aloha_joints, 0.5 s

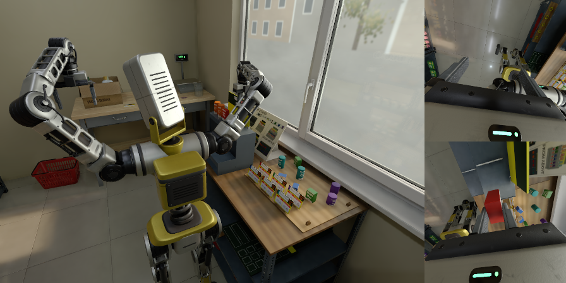R joints -2 136 -6 75 -44 95 -13, 350 -519 440, 0 0 -100, -4 -100 0, 29. L joints 8 146 26 86 -29 115 -159, 273 298 584, 0 0 -100, 0 -100 0, 110. Torso joints 468. Base. Camera -728 174 874, 80 -37 -48, -42 -91 0
[0.142, 2.552, 0.456, 1.499, -0.498, 2.012, -2.774, 1.00, -0.030, 2.367, -0.112, 1.307, -0.763, 1.650, -0.222, 0.27, 0.468, 0.000, 0.000, 0.000]

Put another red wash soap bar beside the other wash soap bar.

[0.146, 2.551, 0.455, 1.501, -0.498, 2.013, -2.773, 1.00, -0.025, 2.367, -0.113, 1.310, -0.763, 1.651, -0.221, 0.17, 0.468, 0.112, 0.000, -0.001]
